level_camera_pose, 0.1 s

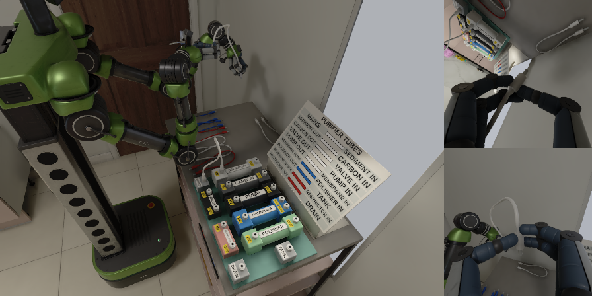R -23 378 930, 76 -1 65, 65 -4 -76, 3, tips 0 -8 124, 12 10 130, -12 13 131. L 104 592 1112, 38 66 -65, 61 35 71, 0, tips 0 6 126, 12 -14 131, -12 3 125. Base. Camera 1757, 1 70 72, 100 -1 0
R494594483576499565565496424003t500500500i500500500m500500500 L526648528538566435561535571000t500500500i500500500m500500500 B500500500

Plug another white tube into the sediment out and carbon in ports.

R494594483576499565565496424000t500517487i500482488m500480486 Lt500481484i500523486m500509493 B500499498
